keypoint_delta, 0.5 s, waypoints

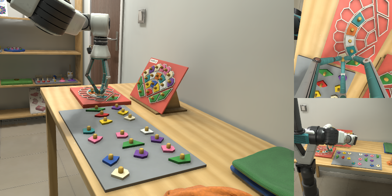R -191 284 1104, 0 100 0, 95 -1 31, 8, tips 0 -11 199, 8 5 199, -9 5 199. Base. Camera 1125, 2 26 96, 100 -6 0

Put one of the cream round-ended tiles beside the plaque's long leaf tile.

R500512500507500501492500497t500510497i487492495m513492495 B500500500
